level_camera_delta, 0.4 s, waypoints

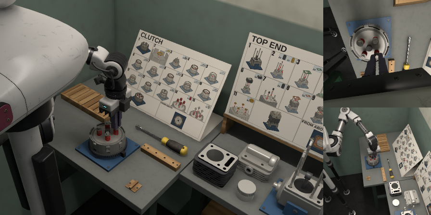R -106 732 887, 0 100 0, 51 0 86, 9. Base. Camera 1643, 4 59 80, 100 -6 0

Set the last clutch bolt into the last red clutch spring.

R499503501500561500491
